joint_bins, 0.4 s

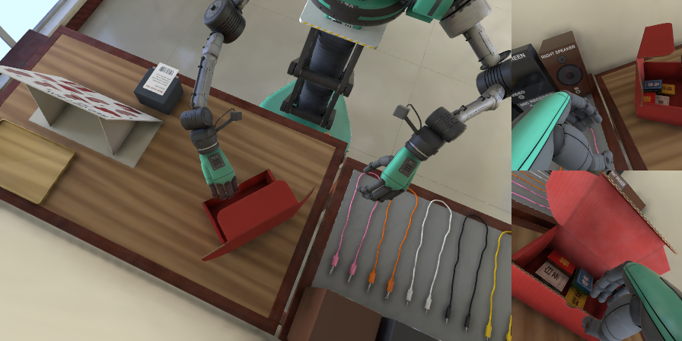R joints 71 21 -50 49 82 -54 -45, 707 -109 112, 17 13 -98, 58 79 20, 29, tips 15 25 124, 21 68 125, 4 69 125, -12 69 121, -28 71 109. L joints 53 61 -36 108 65 -63 45, 568 229 216, 7 -38 -92, -100 -4 -6, 43, tips 15 -18 124, 21 -75 125, 4 -76 125, -12 -77 122, -28 -79 109. Torso joints 246. Base. Camera 921 49 975, -32 -11 -94, -41 91 3

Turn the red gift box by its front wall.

122 116 131 106 130 138 109 76 128 128 128 128 129 128 128 129 128 128 128 128 128 128 128 128 128 128 128 128 128 128 114 128 128 128 128 128 128 128 128 128 128 128 128 128 128 128 128 128 128 128
